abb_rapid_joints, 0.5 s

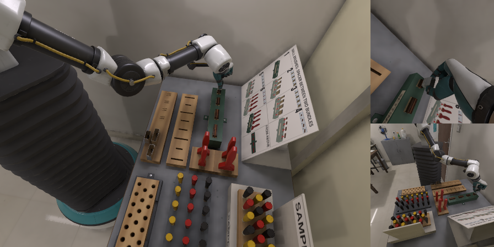R joints 35 17 57 32 -58 -54, 612 -361 84, 14 -21 -97, 82 58 -1, 12, tips 15 28 124, 15 65 125, 7 45 63, -10 43 56, -22 42 51. Torso joints 450. Base. Camera 14 -706 704, 43 39 -81, 70 -71 3
MoveAbsJ [34.7,16.7,56.9,32.1,-57.7,-54.3], vmax, fine, tool0;
g_MoveTo 12.3;
Set_thumb [14.7,27.6,123.8];
Set_index [14.9,65.2,125.5];
Set_middle [6.7,44.7,62.6];
Set_ring [-10.1,43.2,55.6];
Set_little [-21.9,41.6,50.9];
Set_torso [450.4];
Set_base [0.0,0.0,0.0];

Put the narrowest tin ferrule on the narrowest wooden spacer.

MoveAbsJ [35.3,16.3,53.3,32.7,-55.1,-56.1], vmax, fine, tool0;
g_MoveTo 0.0;
Set_thumb [15.9,45.6,118.9];
Set_index [18.4,46.6,119.0];
Set_middle [6.6,44.5,63.3];
Set_ring [-10.2,42.8,55.6];
Set_little [-21.5,41.6,50.9];
Set_base [0.0,0.1,0.0];
